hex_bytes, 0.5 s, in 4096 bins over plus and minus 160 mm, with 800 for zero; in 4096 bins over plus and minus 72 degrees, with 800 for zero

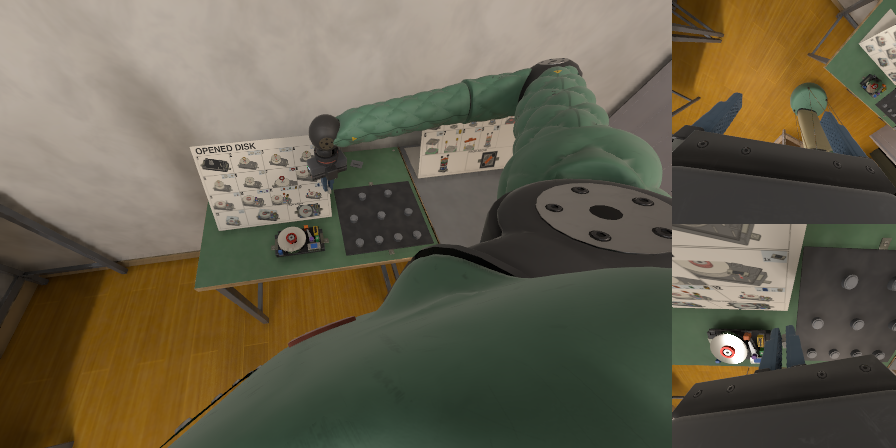R -25 612 528, 0 100 0, 92 0 40, 8. L -680 128 87, 0 100 0, 85 0 52, 110. Base. Head -32 58. Camera 770, 0 85 53, 100 0 0

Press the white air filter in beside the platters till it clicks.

78927F97E8067FA3C3FFF8017F4804800800800000800800800800800
